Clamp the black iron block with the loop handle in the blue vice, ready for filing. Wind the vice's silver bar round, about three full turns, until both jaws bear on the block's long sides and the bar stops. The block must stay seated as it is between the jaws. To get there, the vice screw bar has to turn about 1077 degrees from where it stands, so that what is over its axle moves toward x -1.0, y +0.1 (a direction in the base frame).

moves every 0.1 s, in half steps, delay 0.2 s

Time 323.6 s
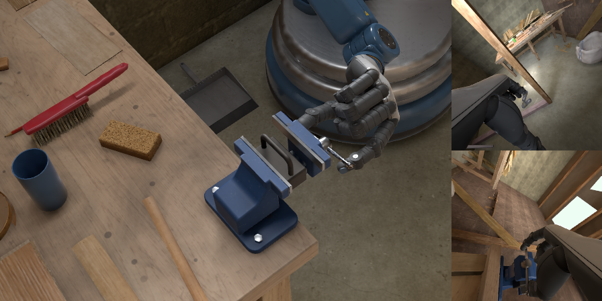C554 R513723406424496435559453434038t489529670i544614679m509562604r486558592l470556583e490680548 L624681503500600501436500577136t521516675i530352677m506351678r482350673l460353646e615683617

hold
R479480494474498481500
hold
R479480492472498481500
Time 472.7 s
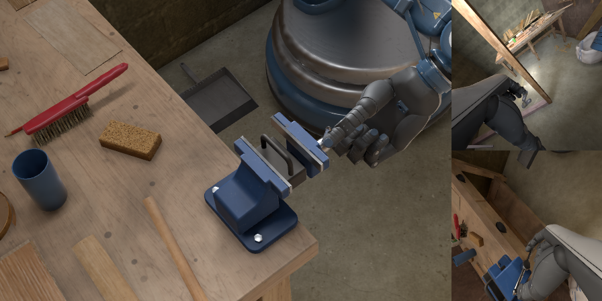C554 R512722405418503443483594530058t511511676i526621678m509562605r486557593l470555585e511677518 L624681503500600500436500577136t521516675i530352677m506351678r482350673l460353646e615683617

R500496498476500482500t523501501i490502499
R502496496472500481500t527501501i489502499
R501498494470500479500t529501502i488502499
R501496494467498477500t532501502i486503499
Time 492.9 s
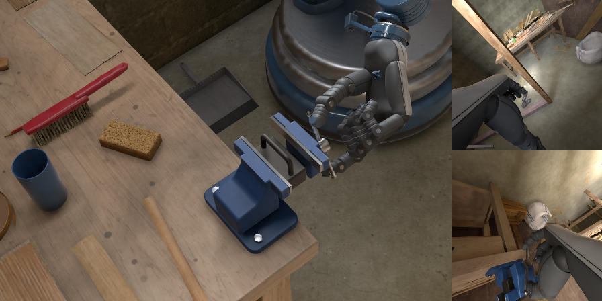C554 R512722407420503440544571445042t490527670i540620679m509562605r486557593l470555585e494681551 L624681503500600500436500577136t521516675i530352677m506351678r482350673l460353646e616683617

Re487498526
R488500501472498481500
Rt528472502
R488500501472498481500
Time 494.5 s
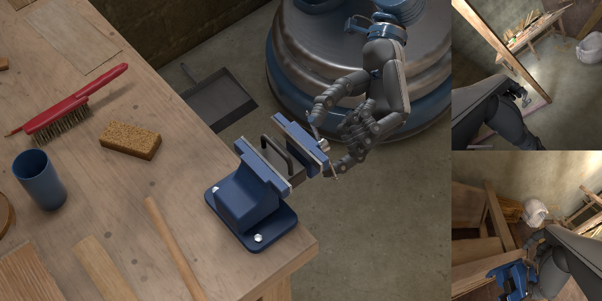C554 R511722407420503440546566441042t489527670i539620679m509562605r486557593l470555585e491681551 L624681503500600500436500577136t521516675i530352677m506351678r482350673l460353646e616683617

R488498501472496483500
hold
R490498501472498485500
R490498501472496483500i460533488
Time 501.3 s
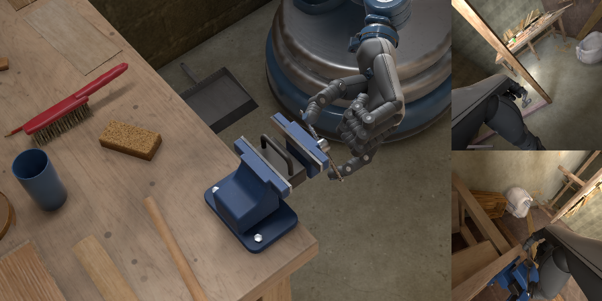C554 R511724407419505441556540427041t485528669i537620679m509562605r486557593l470555585e491681557 L624681503500600500436500577136t521516675i530352677m506351678r482350673l460353646e616683616

hold
R488492499475494497500
hold
R488492499477494496500
R488492499477494496500
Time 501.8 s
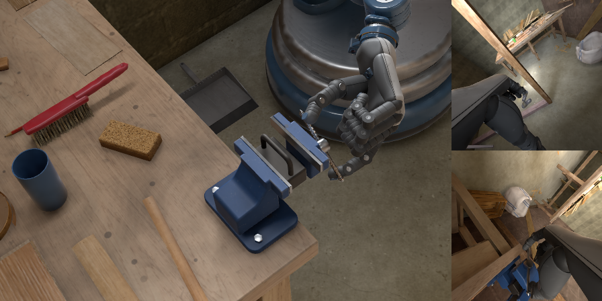C554 R511724407419505441556538427041t485528669i537620679m509562605r486557593l470555585e491681557 L624681503500600500436500577136t521516675i530352677m506351678r482350673l460353646e616683616

R488492499477494496500
R488492499477494496500
hold
R488492501478494498500
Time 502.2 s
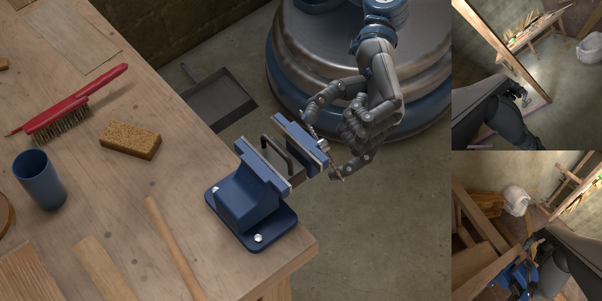C554 R511724407419506441557537426041t485528669i537620679m509562605r486557593l470555585e492681557 L624681503500600500436500577136t521516675i530352677m506351678r482350673l460353646e616683616

R488492501478494498500
R488492501477494496500
R488492499477494496500
hold
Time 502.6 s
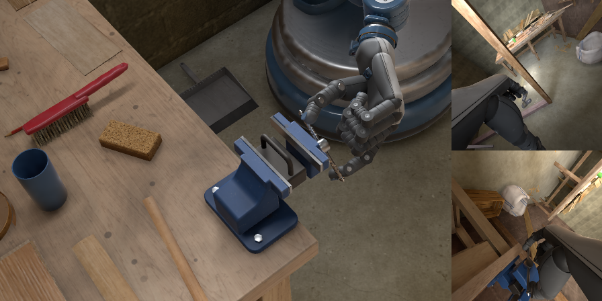C554 R511724407419506441557535426041t485529669i537620679m509562605r486557593l470555585e492681558 L624681503500600500436500577136t521516675i530352677m506351678r482350673l460353646e616683616

R488492501478492498500
hold
R488492501478494498500
hold
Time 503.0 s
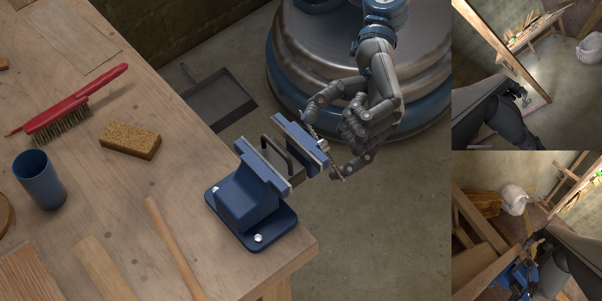C554 R511724407419506441557533425041t485529669i537620679m509562605r486557593l470555585e492681558 L624681503500600500436500577136t521516675i530352677m506351678r482350673l460353646e616683617

R488492501478492498500
R488492499478494498500
Ri461534488
R488492501478494500500
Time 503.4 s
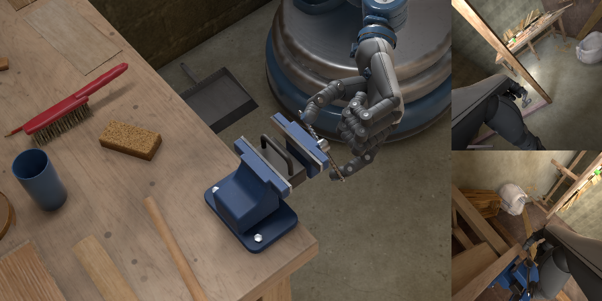C554 R511724407420506441558531425041t485529669i537620679m509562605r486557593l470555585e492681558 L624681503500600501436500577136t521516675i530352677m506351678r482350673l460353646e616683617

hold
R488492499478494500500
R488492499478494500500
R488492499478494500500i461534487
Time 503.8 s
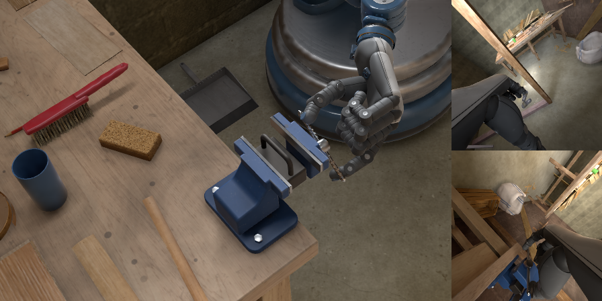C554 R511724407420506441558529424041t485529669i538621679m509562605r486557593l470555585e492681559 L624681503500600500436500577136t521516675i530352677m506351678r482350673l460353646e616683617

hold
R488492501480494500500
R488492501478494500500i461533487
hold
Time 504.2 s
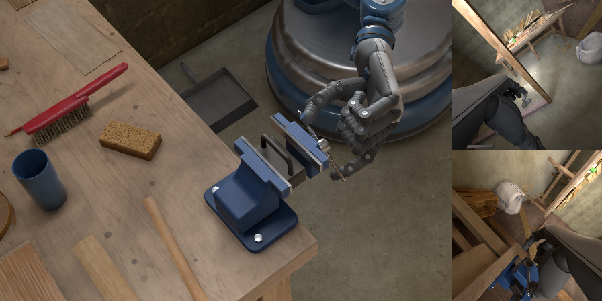C554 R511724407420506441559527424041t485529669i538620679m509562605r486557593l470555585e492681559 L624681503500600500436500577136t521516675i530352677m506351678r482350673l460353646e616683616

hold
R488492501480494500500
hold
R488492501478494502500
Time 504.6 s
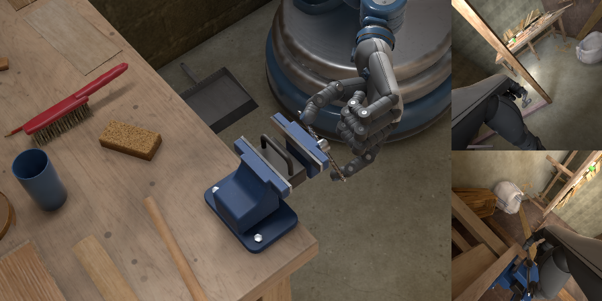C554 R511724407420506441559526423041t484529669i538620679m509562605r486557593l470555585e493681559 L624681503500600500436500577136t521516675i530352677m506351678r482350673l460353646e616683616

Ri461534488
hold
hold
hold
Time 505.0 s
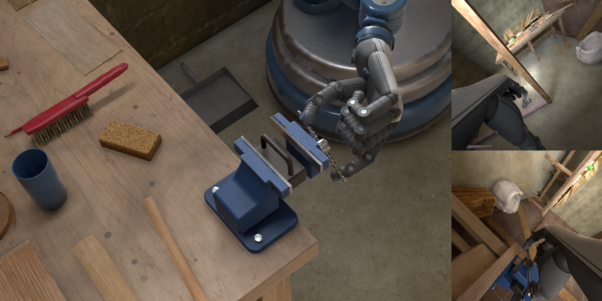C554 R511724407420506441559524423041t484529669i538620679m509562605r486557593l470555585e493682559 L624681503500600500436500577136t521516675i530352677m506351678r482350673l460353646e616683616

hold
R488490501480494502500
hold
R488490499480494502500
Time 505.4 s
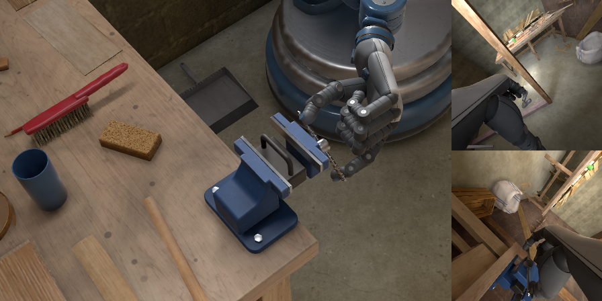C554 R511724407420506441559524423041t485529669i537621679m509562605r486557593l470555585e493682559 L624681503500600500436500577136t521516675i530352677m506351678r482350673l460353646e616683616

R488490499480494502500
hold
R488490499480494502500
hold
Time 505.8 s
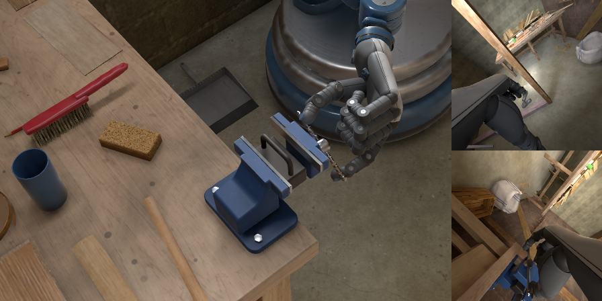C554 R511724407420506441559523423041t485529669i536621679m509562605r486557593l470555585e493682559 L624681503500600500436500577136t521516675i530352677m506351678r482350673l460353646e616683616

R488488499480494502500
hold
R488488499480494502500
R488488499478494500500i463532488
hold
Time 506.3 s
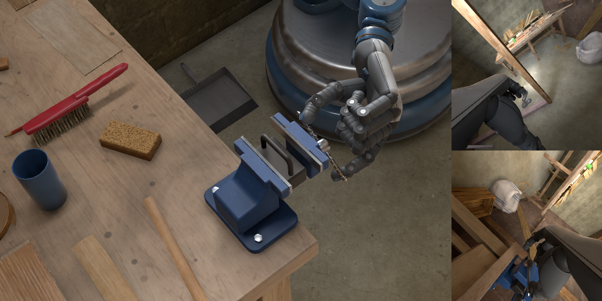C554 R511724407420506441559523423041t485529669i535621679m509562605r486557593l470555585e493682559 L624681503500600500436500577136t521516675i530352677m506351678r482350673l460353646e616683616

hold
hold
hold
R488486499480494502500
